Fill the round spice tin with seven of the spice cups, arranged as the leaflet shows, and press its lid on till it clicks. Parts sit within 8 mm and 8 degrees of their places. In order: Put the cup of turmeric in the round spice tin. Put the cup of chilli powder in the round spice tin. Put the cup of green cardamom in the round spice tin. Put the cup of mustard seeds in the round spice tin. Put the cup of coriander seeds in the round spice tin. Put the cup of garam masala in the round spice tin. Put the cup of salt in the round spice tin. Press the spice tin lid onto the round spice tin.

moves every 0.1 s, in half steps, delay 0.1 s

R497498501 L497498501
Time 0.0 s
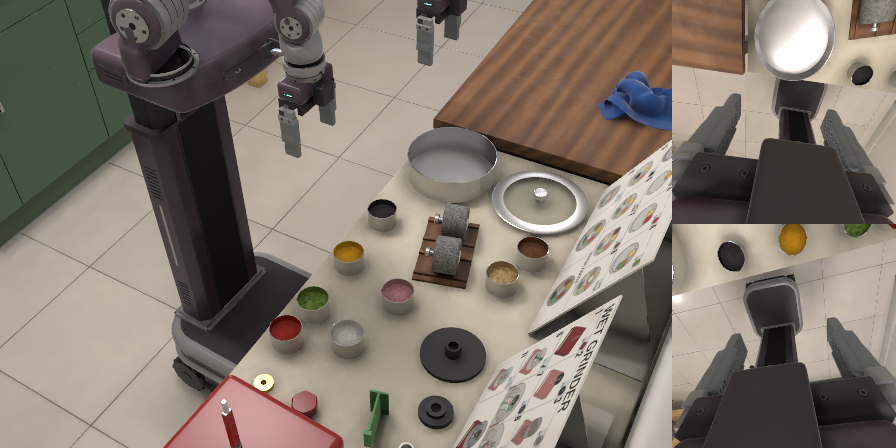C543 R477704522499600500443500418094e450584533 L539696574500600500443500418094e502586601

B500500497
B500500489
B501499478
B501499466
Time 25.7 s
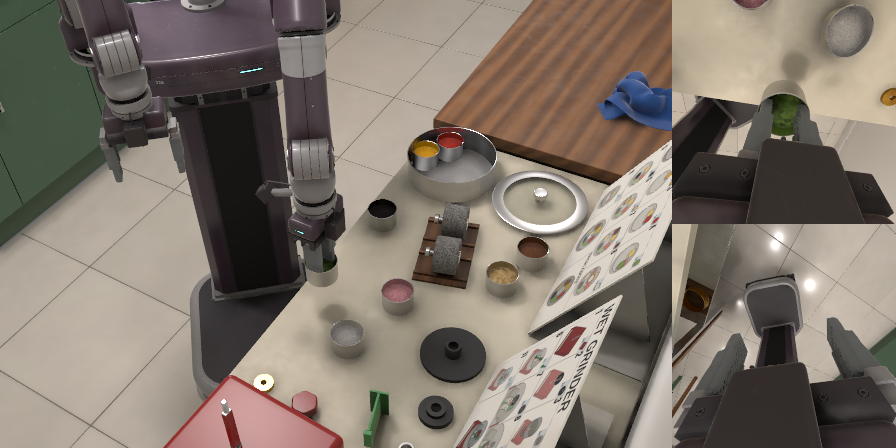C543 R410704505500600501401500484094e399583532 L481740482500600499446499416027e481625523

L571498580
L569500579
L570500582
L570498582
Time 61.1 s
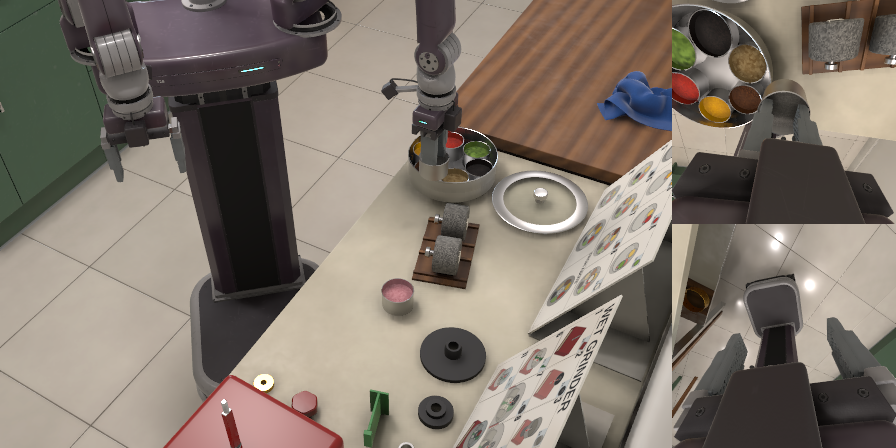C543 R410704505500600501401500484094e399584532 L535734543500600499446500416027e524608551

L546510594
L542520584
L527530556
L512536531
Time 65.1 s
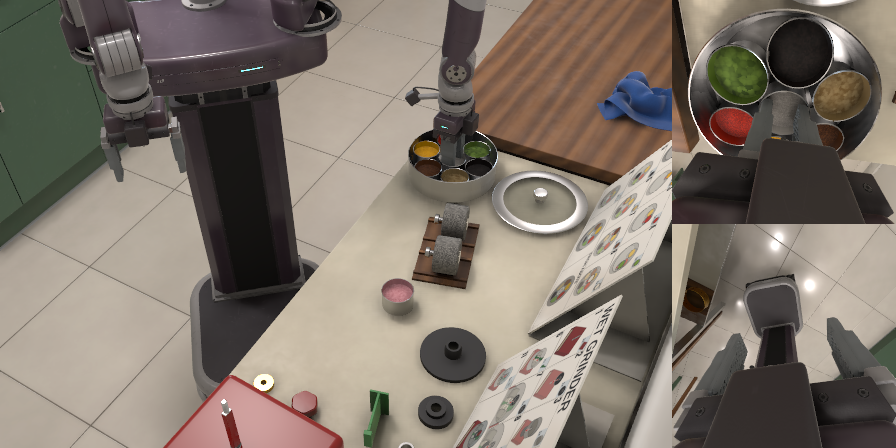C543 R410704505500600501401500484094e399583532 L547756565500600500446500416027e544629566

L499498502
hold
hold
hold
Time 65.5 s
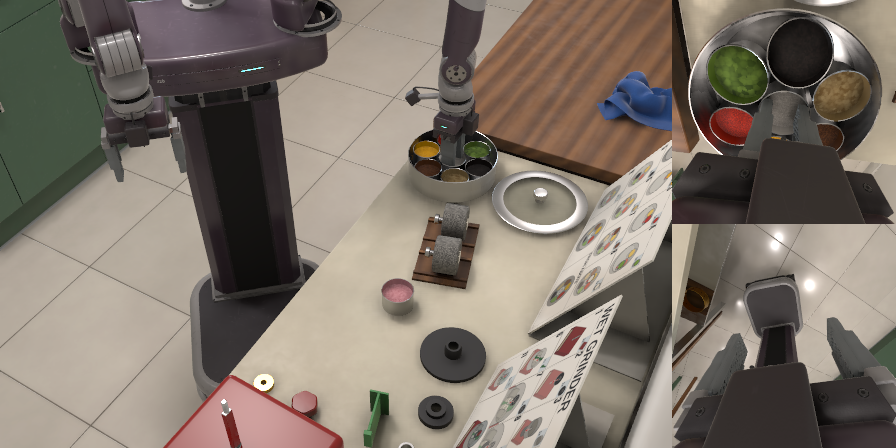C543 R411704505499600501401500484094e399584532 L547756565500600500446500416027e544629566

L497498501500500500490
L497498501500500500490
hold
hold
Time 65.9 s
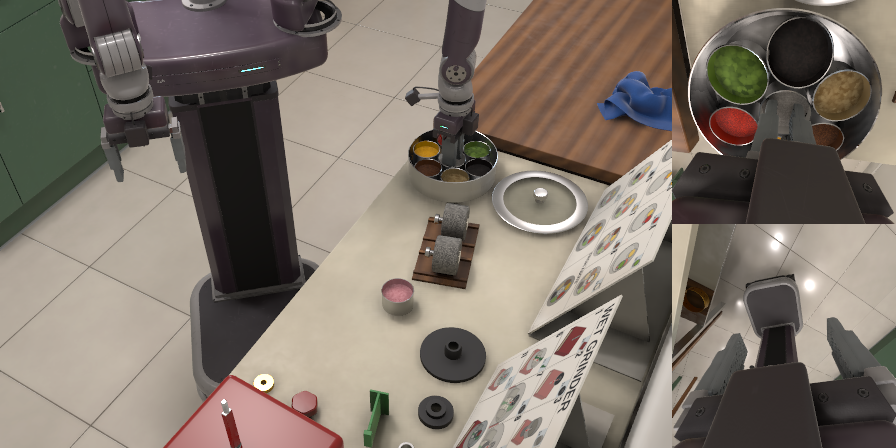C543 R410704505499600501401500484094e399584532 L547756565500600500446500416017e544629566

L499494502
L500474500
L505452496500500500497
L530450481
L558462463500500500533
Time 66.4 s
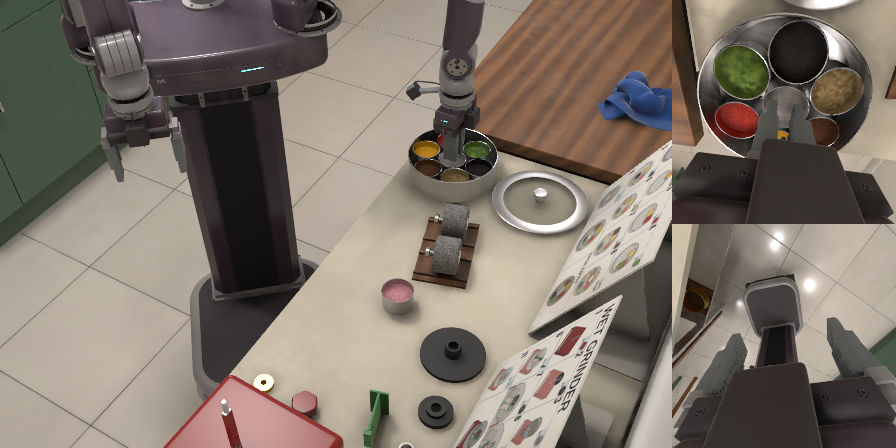C543 R411704505499600501401500484094e399584532 L547751564500600500446500416013e542624566

Re501500498 L581476448e497498477
L588490444
L588496444
L588496444
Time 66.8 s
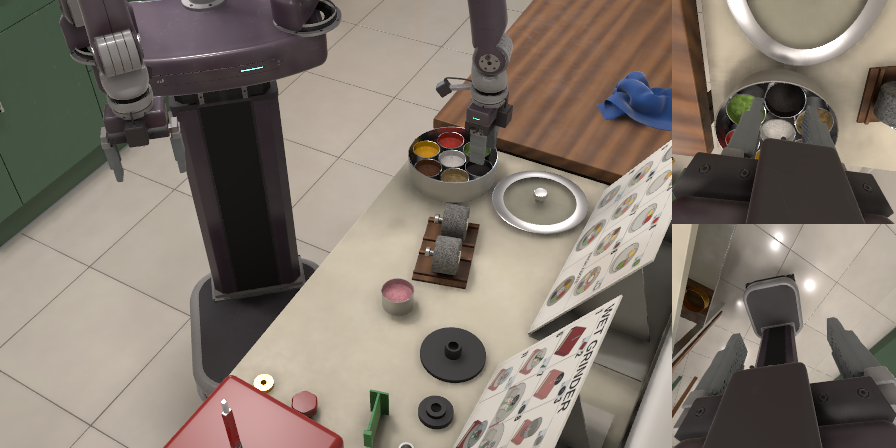C543 R410704505499600501401500484094e399583532 L563746554500600500446500416046e542622562

L583498448
L578498449
L563504458
L545508471
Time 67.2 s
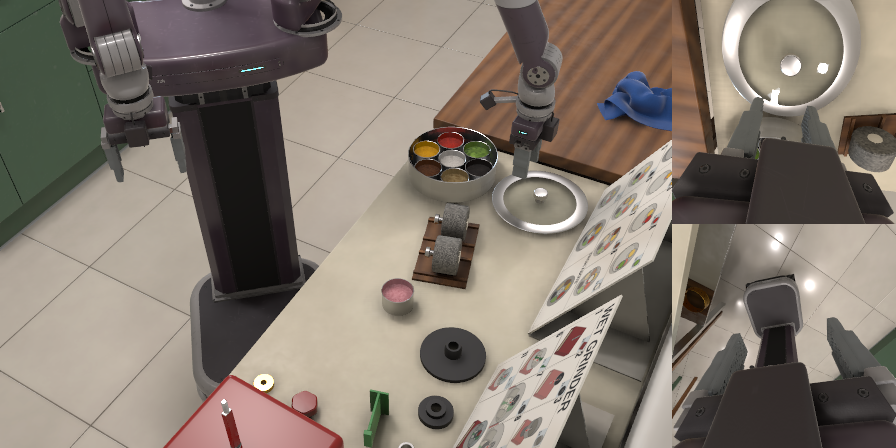C543 R411704505500600501401500484094e399583532 L582746542499600501446500416046e546630556

L523506486
hold
hold
hold
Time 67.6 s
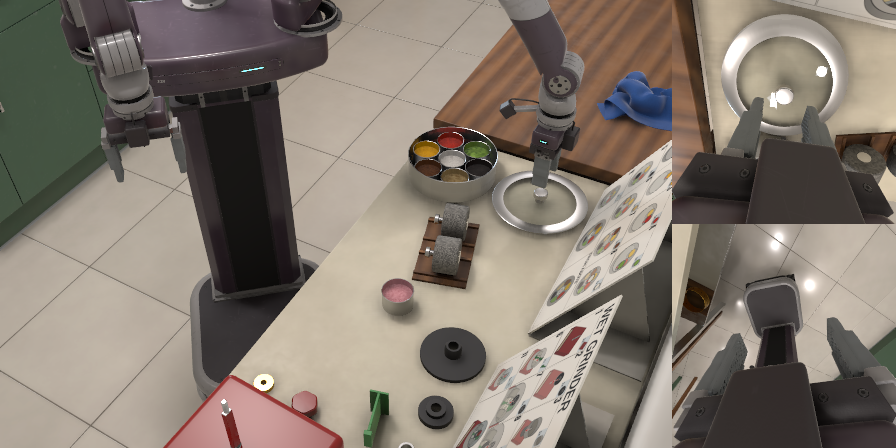C543 R411704505499600501401500484094e399583532 L588748538500600500446500416046e548636555

hold
hold
L496520502
L495542501
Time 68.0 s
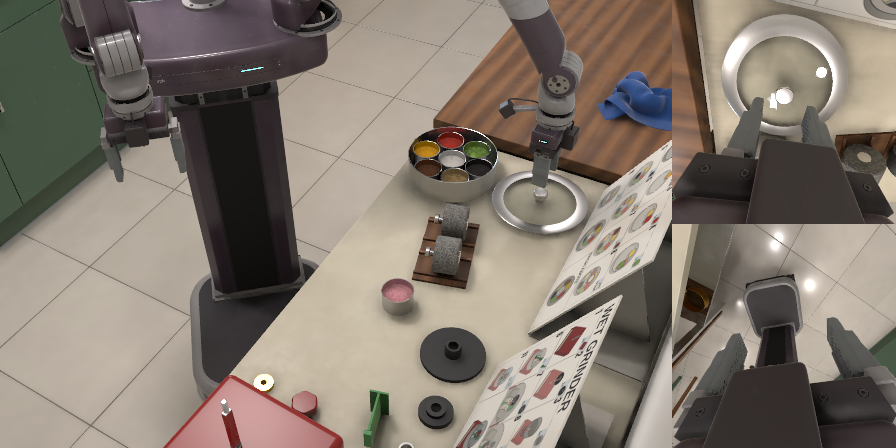C543 R410704505499600501401500484094e399583532 L588748538500600500446500416046e548636555

L496552502
L497550501
L499540502
L497526501
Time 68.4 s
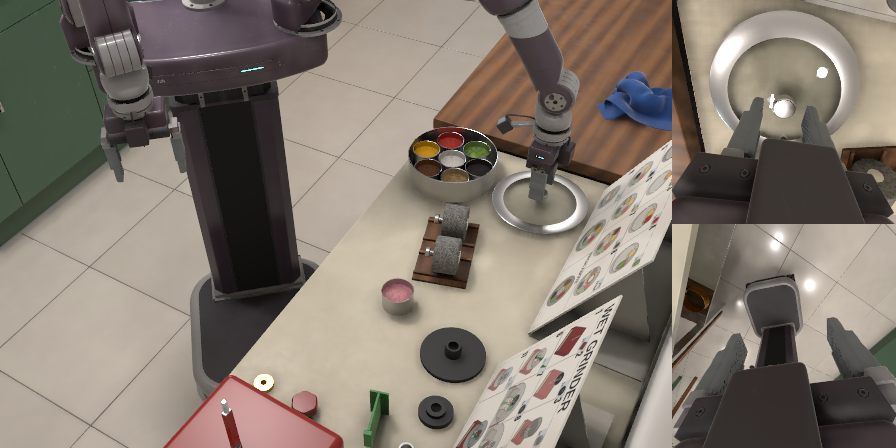C543 R411704505499600501401500484094e399583532 L588758538500600500446500416046e549645554

L496512502
hold
hold
L499496502500500500468
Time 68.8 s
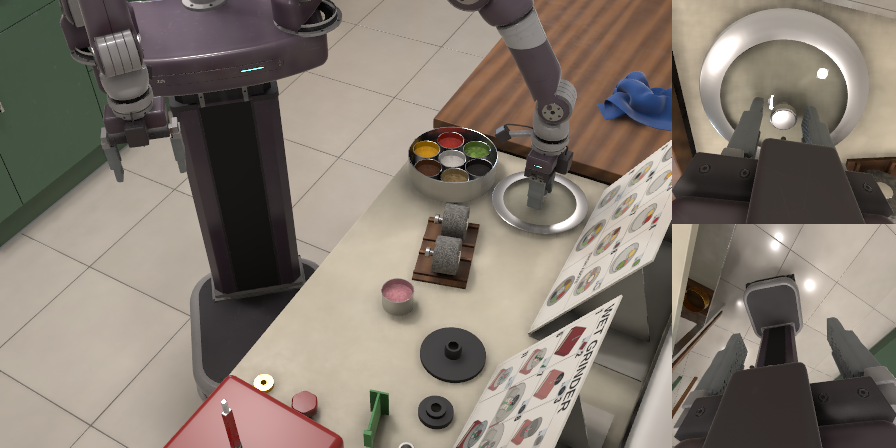C543 R410704505499600501401500484094e399583532 L587762538500600500446500416046e549648554

hold
hold
hold
L497494501
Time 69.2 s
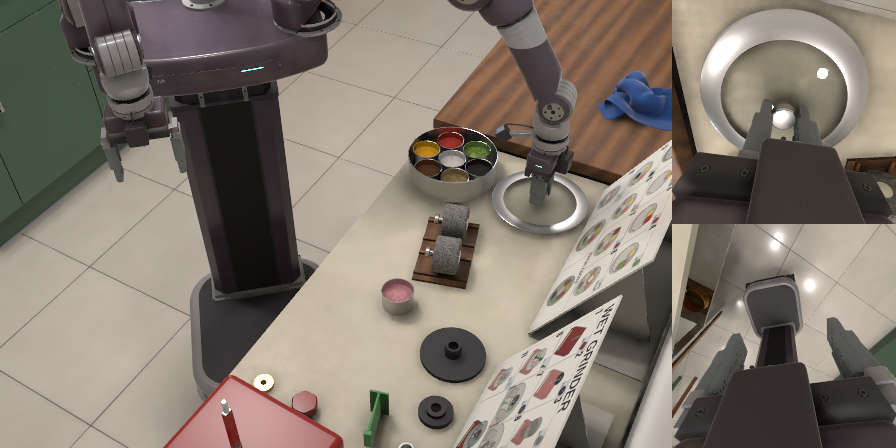C543 R410704505499600501401500484094e399583532 L588762538500600500446500416027e549648554

L497476501
L499452502
L498426503
L489412507
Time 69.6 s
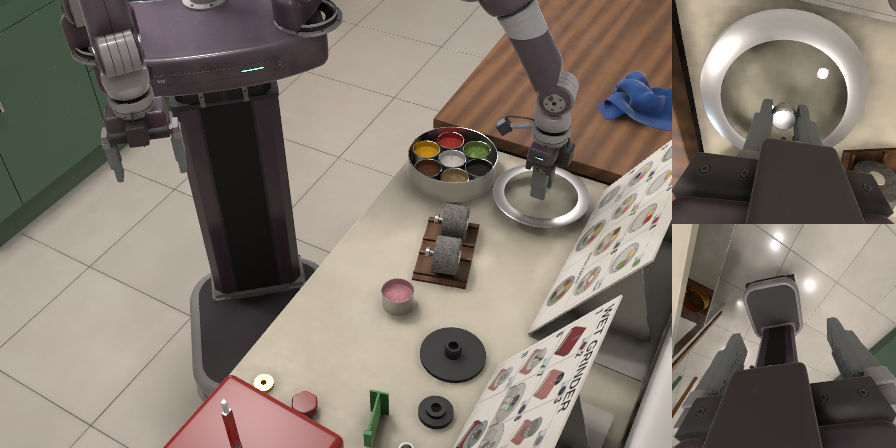C543 R411704505499600501401500484094e399583532 L588756538500600500446500416027e549644554

L462428524
L432456543
L417480552
L411492558
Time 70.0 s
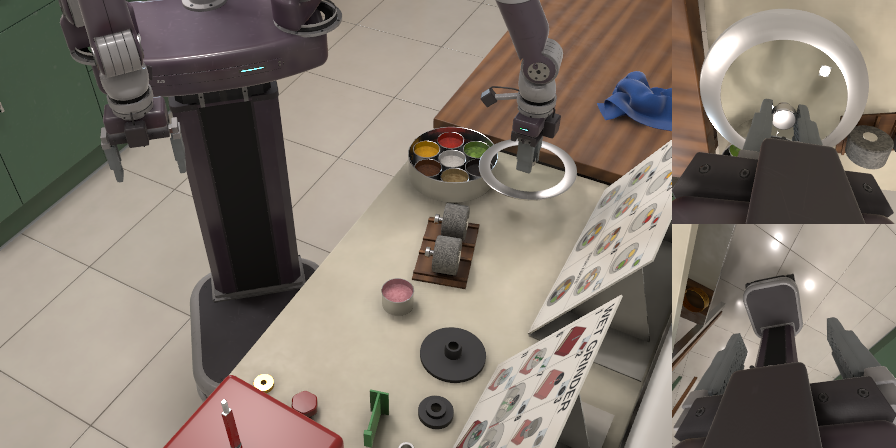C543 R410704505499600501401500484094e399583532 L578743544501600500446500416027e545627557

L410500560
L411500558
L413500555
L419500552
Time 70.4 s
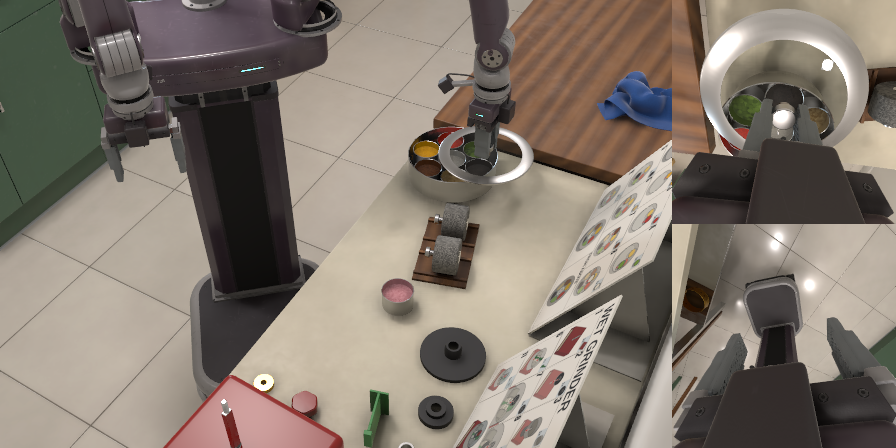C543 R411704505499600501401500484094e399583532 L559743556501600500446500416027e540619562

L436500540
Re498500499 L452500529e485496517
L473498517e488500512
Le495498504
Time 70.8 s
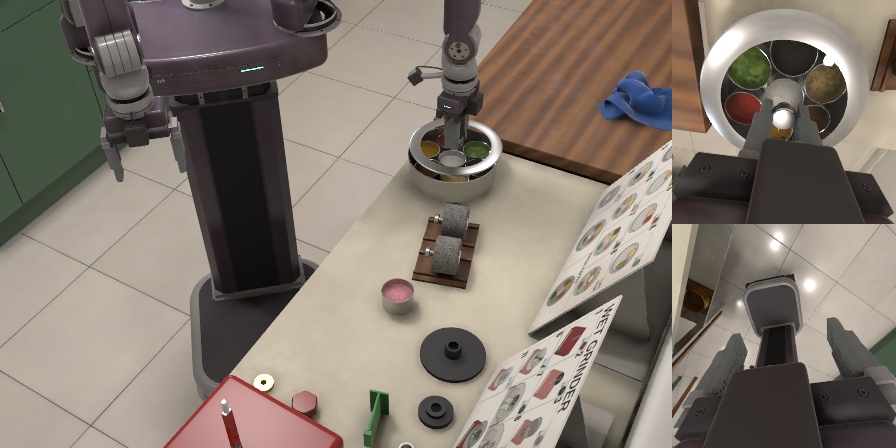C543 R410704505499600501401500484094e399583532 L547744564500600500446500416027e537617567

hold
hold
L499506502
L499514502
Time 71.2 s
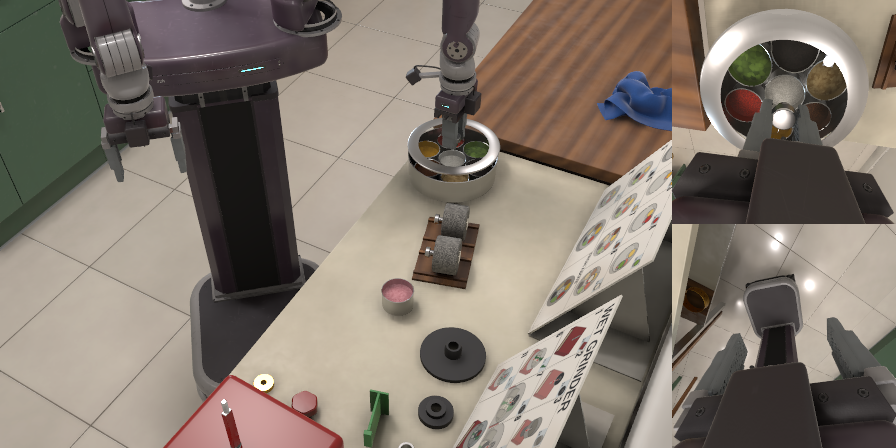C543 R411704505499600501401500484094e399583531 L547744564500600500446500416027e537617567

Re500498500 L500516500e499520502
L497514501e497518501
Re501500498 L497510501e496514502
L497508501e499512502
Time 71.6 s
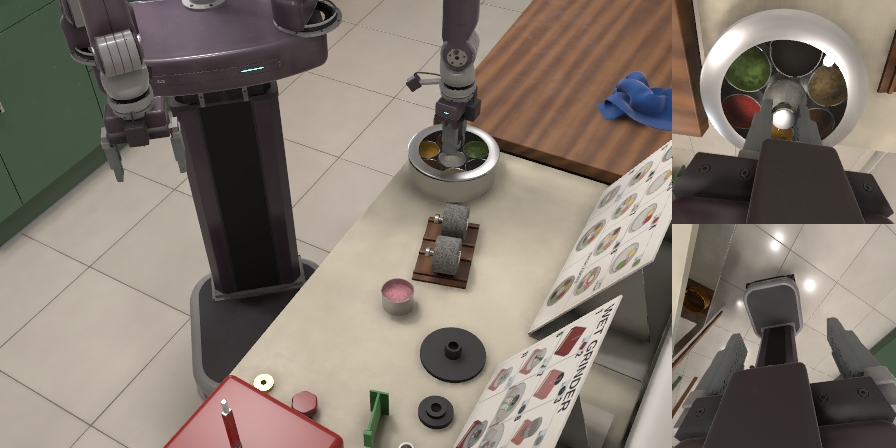C543 R411704505499600501401500484094e399583532 L547748564500600500446500416027e537621567

Re501500498 L497506501e496512502
L499506502e497510501
Re500498500 L499510502e496514502
L499514502e499516502
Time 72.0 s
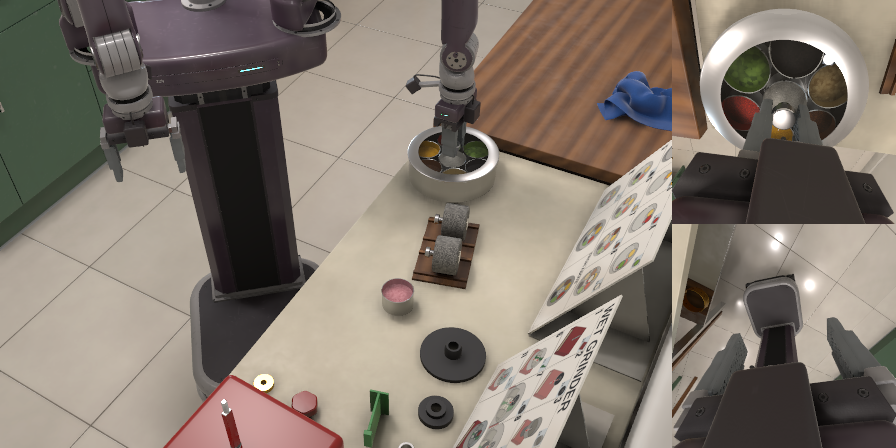C543 R410704505500600501401500484094e400583531 L547749564500600500446500416027e536623567

Re500498500 L499516502e497518501
L500518500e500518500
L500514500e497514501
Re498502503 L500506500e492508502
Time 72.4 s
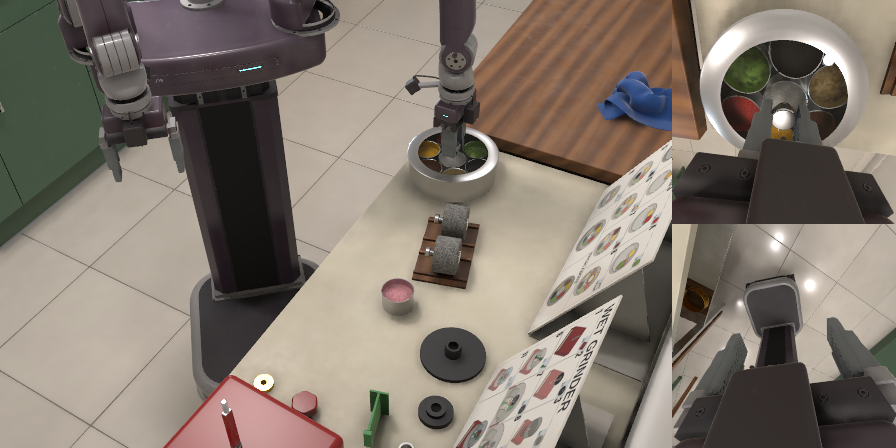C543 R410704505500600501401500484094e400583531 L547749564500600500446500416027e535623568

L499500502e492502502
L499496502e495500501
L500494500e496498502
Le499498502
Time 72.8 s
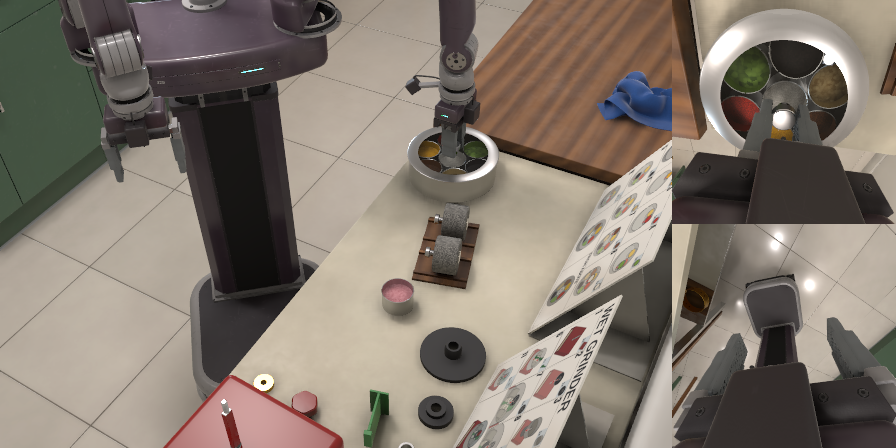C543 R411704505499600501401500484094e399583532 L547749564500600500446500416027e533623568

hold
hold
L497498501
L497500501498500499523
L497502501
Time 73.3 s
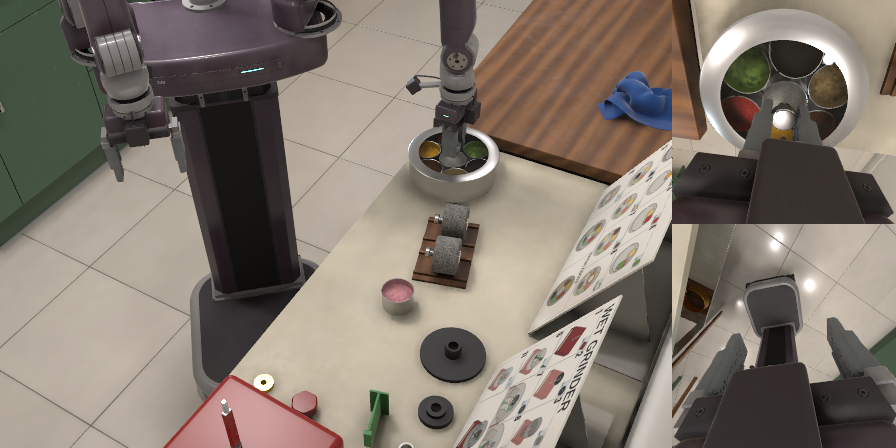C543 R411704505499600501401500484094e399583532 L547749564500600500446500416027e533624568

hold
hold
L497494501500500500540
L497476501500500500540
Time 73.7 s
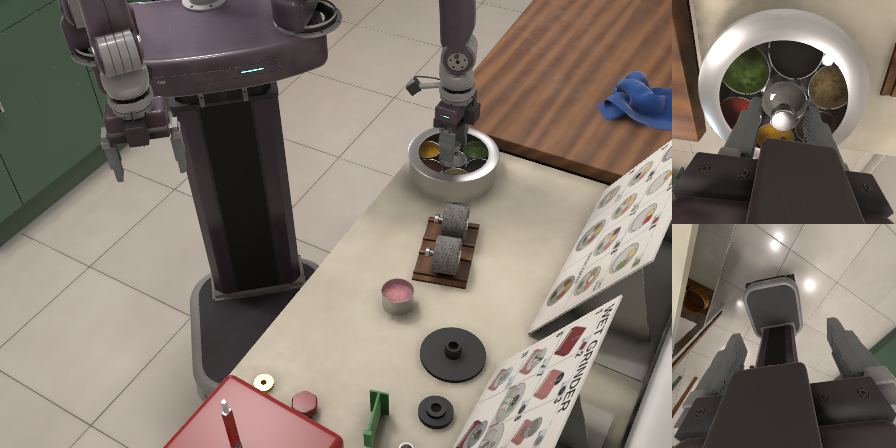C543 R411704505499600501401500484094e399583532 L547750564500600500446500416064e533624568

L497454501500500500515
L496432502
L496418502
L499414502
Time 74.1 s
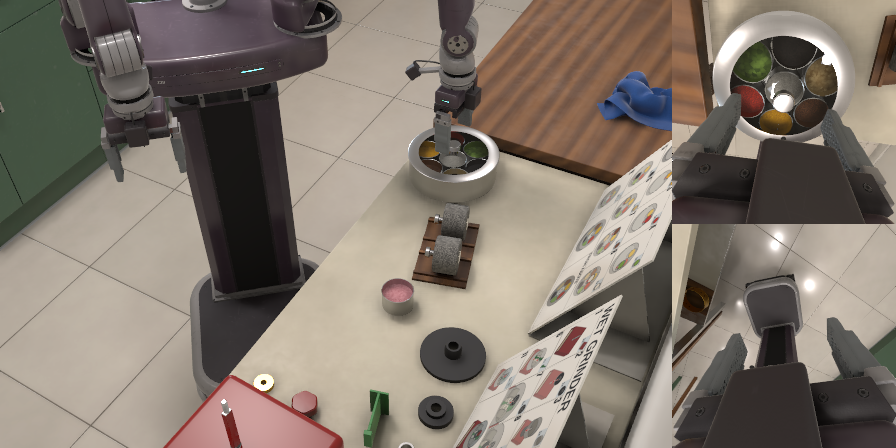C543 R410704505499600501401500484094e399583532 L547739564500600500446500416094e529616569

L499422502
L499436502
L499452502
L497476501
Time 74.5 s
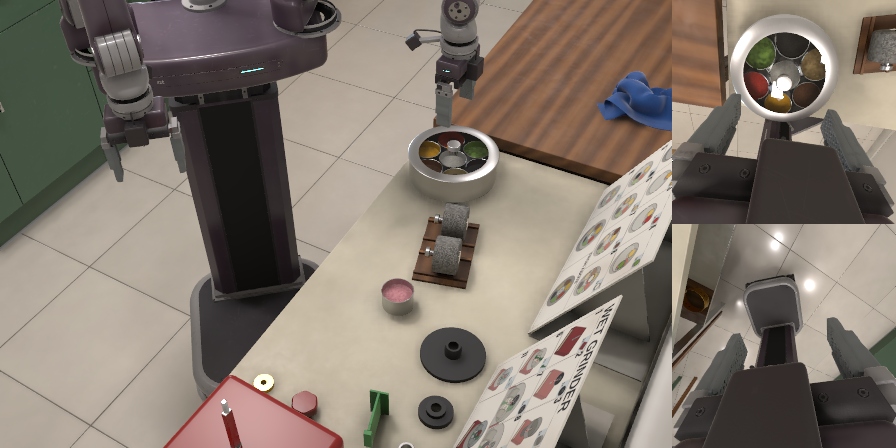C543 R410704505499600501401500484094e399583532 L547723564501600500446500416094e521603572

hold
hold
hold
hold
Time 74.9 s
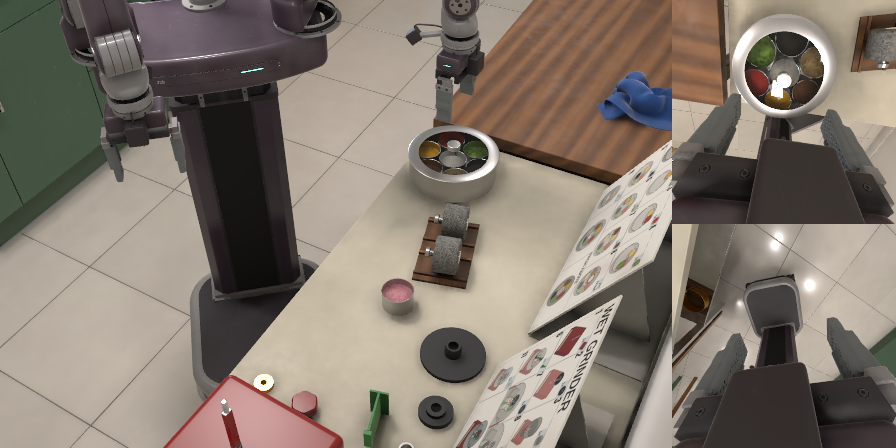C543 R410704505499600501401500484094e399583532 L547722564500600500446500416094e519601572

hold
hold
L497496501
hold
L497498501
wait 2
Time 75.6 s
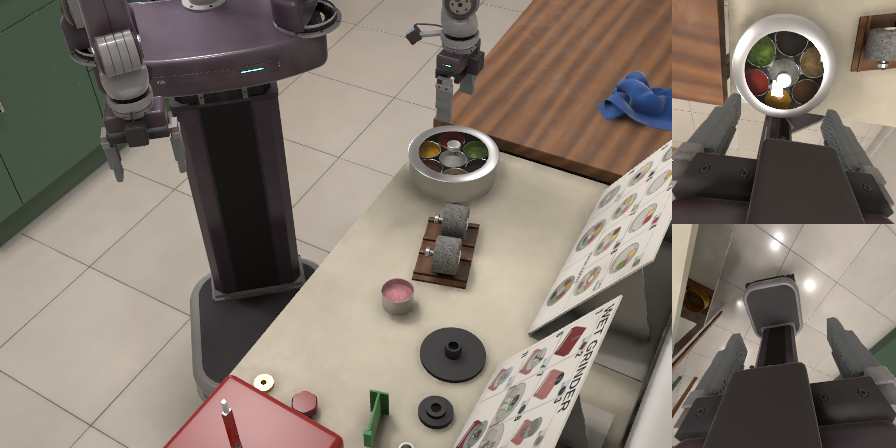C543 R410704505499600501401500484094e399583532 L547722564500600500446500416094e519601572

hold
hold
hold
hold
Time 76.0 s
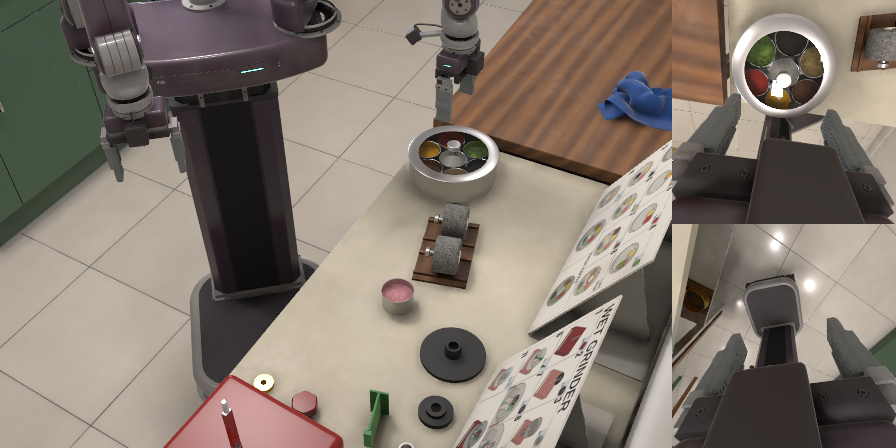C543 R410704505499600501401500484094e399583532 L547722564500600500446500416094e519601572

hold
hold
hold
hold
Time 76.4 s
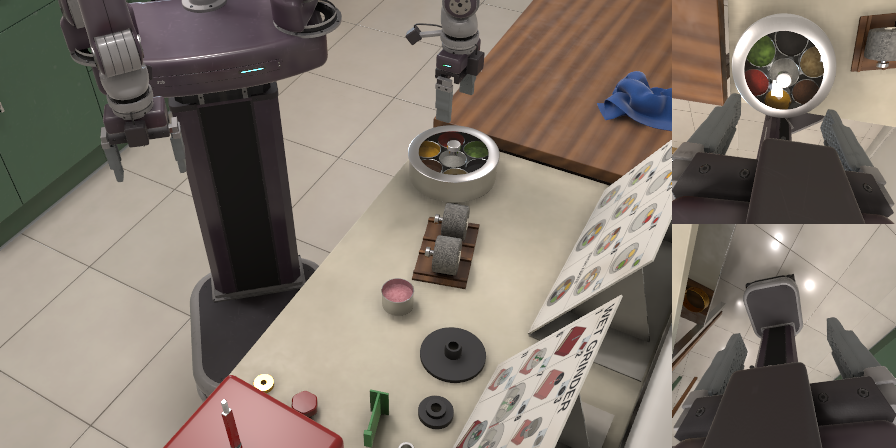C543 R410704505499600501401500484094e399583532 L547722564500600500446500416094e519601572

done
